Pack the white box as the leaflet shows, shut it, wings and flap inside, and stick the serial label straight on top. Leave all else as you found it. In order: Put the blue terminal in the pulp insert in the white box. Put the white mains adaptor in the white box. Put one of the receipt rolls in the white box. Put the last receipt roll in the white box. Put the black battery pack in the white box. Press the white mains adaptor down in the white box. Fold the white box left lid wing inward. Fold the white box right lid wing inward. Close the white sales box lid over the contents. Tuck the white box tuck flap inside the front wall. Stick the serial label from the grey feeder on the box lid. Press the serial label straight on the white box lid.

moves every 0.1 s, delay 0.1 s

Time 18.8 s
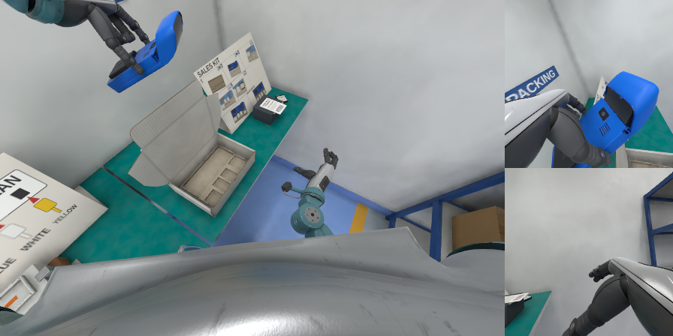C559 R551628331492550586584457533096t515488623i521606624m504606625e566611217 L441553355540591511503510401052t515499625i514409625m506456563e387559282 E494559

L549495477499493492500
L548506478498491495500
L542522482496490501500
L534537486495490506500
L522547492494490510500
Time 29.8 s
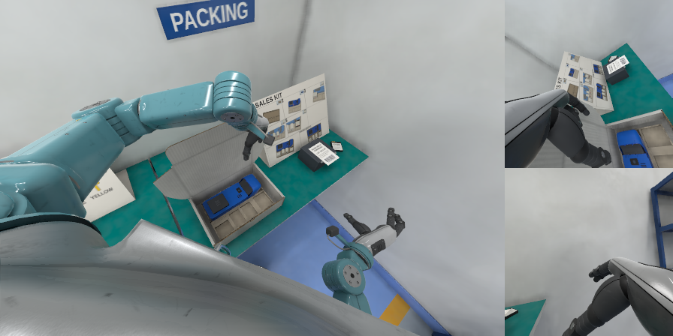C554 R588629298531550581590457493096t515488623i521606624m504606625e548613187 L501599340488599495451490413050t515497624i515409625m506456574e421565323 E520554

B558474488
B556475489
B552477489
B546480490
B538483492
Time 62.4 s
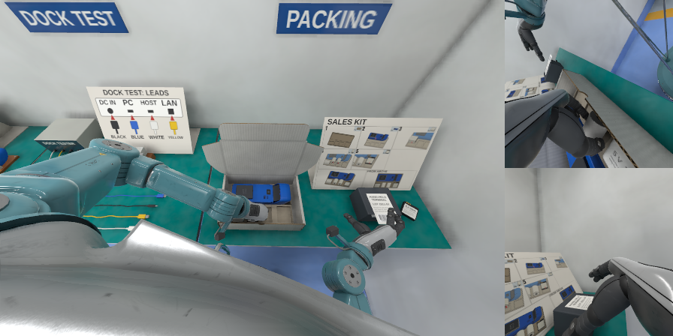C554 R588629298531550581590457493096t515488623i521606624m504606625e550613189 L501657311488591539401485506022t516479624i516429625m506455563e418584315 E520554

L500506500
hold
hold
hold
Lt500487497
hold
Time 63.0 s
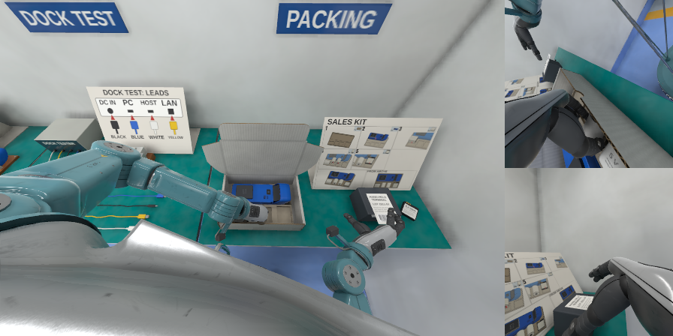C554 R588629298531550581590457493096t515488623i521606624m504606625e550613189 L501659311488591539401485506022t516479624i516429625m506455563e418585314 E520554

hold
L500501500t500493499i500506499
Lt501500500i500501500
Lt500501500i500499500
Lt500501500i500498500
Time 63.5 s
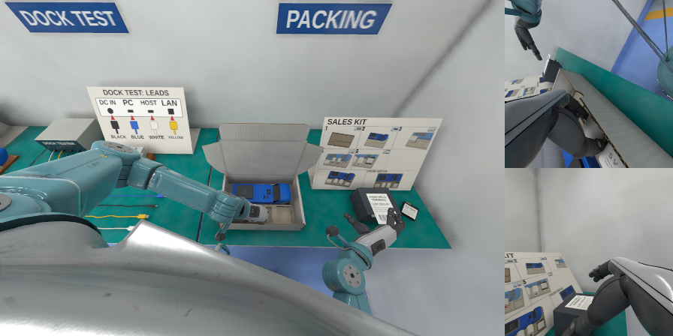C554 R588629298531550581590457493096t515488623i521606624m504606625e550613189 L501659311488591539401485506024t516481624i515429625m506455563e418585314 E520554

Lt500501500i500497500
Lt500502500i500496500
Lt500504500i500494500
Li500494501
Lt500505500i501494501
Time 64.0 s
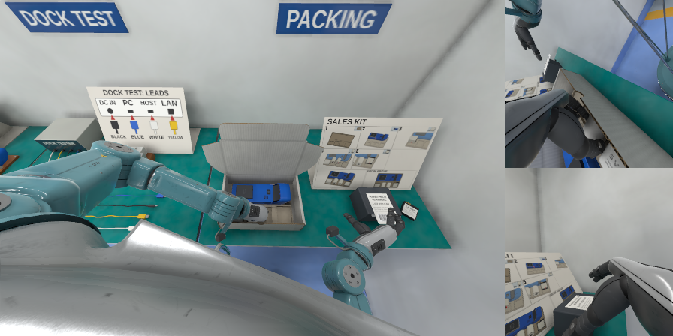C554 R588629298531550581590457493096t515488623i521606624m504606625e550613189 L501659311488591539401485506027t516483624i515426625m506455563e418585314 E520554

hold
Li501495500
Lt500504500
Lt500504500i500501500
hold
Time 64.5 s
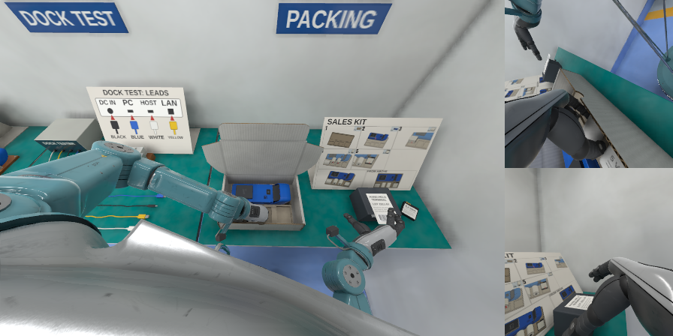C554 R588629298531550581590457493096t515488623i521606624m504606625e550613189 L501659311488591539401485506031t516484624i516421625m506455563e418585314 E520554

Lt500505500i499503500
L498492501500499499500t499512500i499495500m500501505
L496478503499498498500t499513500i499493500m500502507
L490469506497495495500t499512500m500502508
L481468509495491492500m500500506e467476497
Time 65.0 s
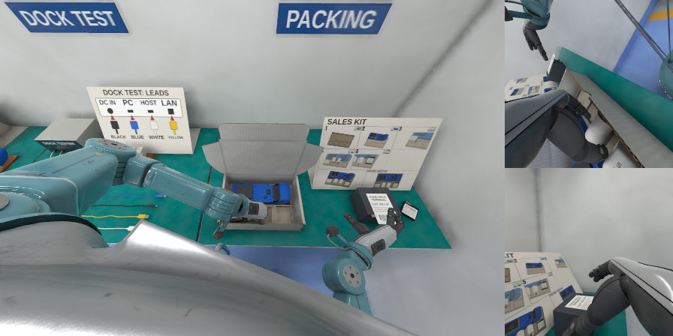C554 R588629298531550581590457493096t515488623i521606624m504606625e550613189 L500653312489592537401487504041t515493624i515417625m506457568e416583314 E520554

L474471512493488489500t500501500m500499504
L471476513492487488500t500496500m500499503
L470480513491487489500t500494500
L468483513491488489500
L467486513491488489500
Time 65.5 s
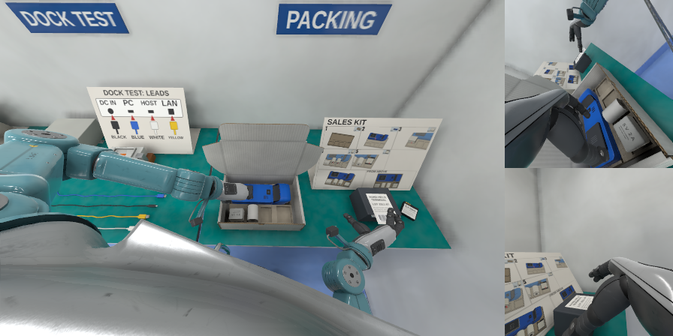C554 R588630298531550581590457493096t515488623i521606624m504606625e550613189 L486640318501597523402505482042t515493624i515416625m506456574e396570309 E520554

L466489512491487489500
L465491513491487490500
L464493513491487490500
L463495513491487489500
L462497513490488489500
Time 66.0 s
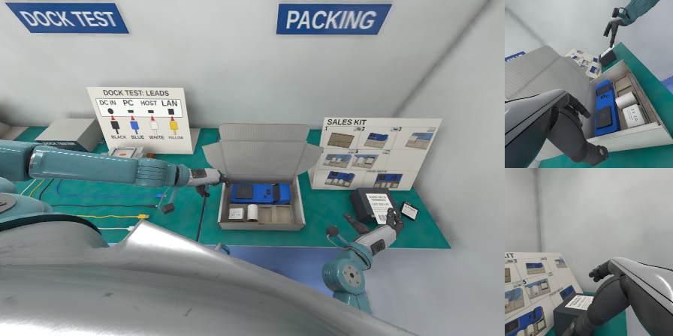C554 R588629298531550581590457493096t515488623i521606624m504606625e550613189 L466634325519598507413520454041t515491624i515416625m506456574e378553293 E520554

L466498512491489491500
L474499509493491493500
L479500506495493495500
L481500506496493495500
L476500507495492493500
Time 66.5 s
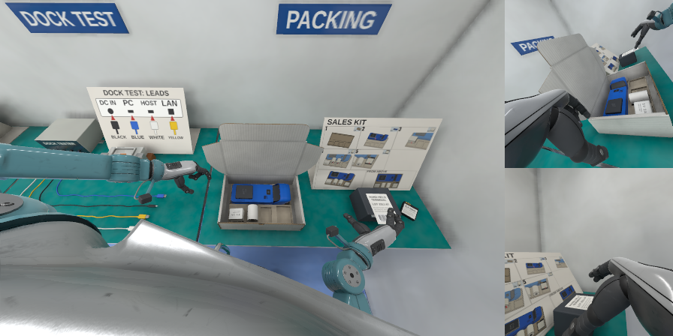C554 R588630298531550581590457493096t515488623i521606624m504606625e550613189 L453633329530595498424523440041t515491624i515416625m506456574e374547288 E520554

L469500509493489491500
L465501510492487490500
L464502510492487489500
Re500500499 L465503510492487489500e498501494
L465504509492486489500
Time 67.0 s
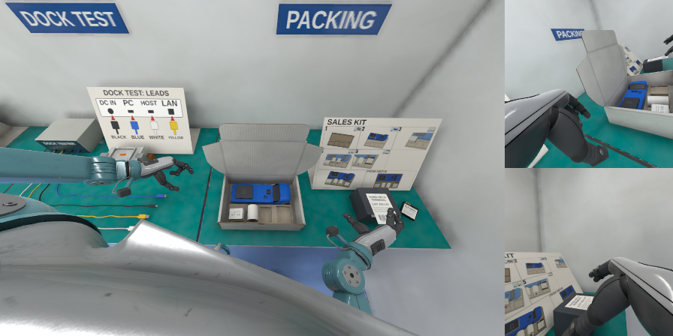C554 R588629298531550581590457493096t515488623i521606624m504606625e550613189 L435634334550587494446526420041t515491624i515416625m506456574e372543283 E520554

L467504509493486489500
L468507506493486490500
L469507506494486490500
L470508506495486489500
L472509505495486489500
